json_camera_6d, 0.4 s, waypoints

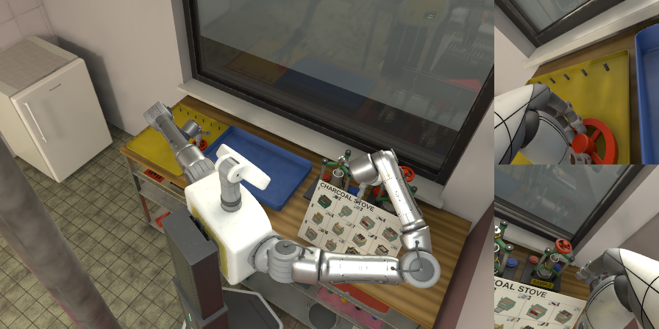R 443 96 1468, 1 68 74, 82 -43 39, 104, tips 9 -10 133, 25 112 135, 6 113 135, -11 113 131. L -273 -128 2278, 1 67 74, 5 74 -67, 22, tips 15 -28 134, 26 -68 135, 7 -65 136, -11 -44 71. Base. Camera 2407, -1 -67 -74
{"right": {"position": [0.443, 0.096, 1.468], "rotation": [-0.579, -0.598, 0.555, 0.816, -0.430, 0.387], "gripper": 0.104, "thumb": [0.009, -0.010, 0.133], "index": [0.025, 0.112, 0.135], "middle": [0.006, 0.113, 0.135], "ring": [-0.011, 0.113, 0.131]}, "left": {"position": [-0.273, -0.128, 2.278], "rotation": [0.999, -0.043, 0.028, 0.051, 0.738, -0.673], "gripper": 0.022, "thumb": [0.015, -0.028, 0.134], "index": [0.026, -0.068, 0.135], "middle": [0.007, -0.065, 0.136], "ring": [-0.011, -0.044, 0.071]}, "base": [0.000, 0.000, 0.000]}

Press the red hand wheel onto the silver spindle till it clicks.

{"right": {"position": [0.443, 0.096, 1.468], "rotation": [-0.579, -0.599, 0.553, 0.816, -0.430, 0.387], "gripper": 0.104, "thumb": [0.009, -0.010, 0.133], "index": [0.025, 0.112, 0.135], "middle": [0.007, 0.113, 0.135], "ring": [-0.011, 0.113, 0.131]}, "left": {"position": [-0.272, -0.138, 2.265], "rotation": [0.999, -0.033, 0.019, 0.038, 0.736, -0.675], "gripper": 0.004, "thumb": [0.016, -0.046, 0.130], "index": [0.025, -0.059, 0.133], "middle": [0.006, -0.059, 0.132], "ring": [-0.011, -0.044, 0.067]}, "base": [0.000, 0.000, 0.000]}
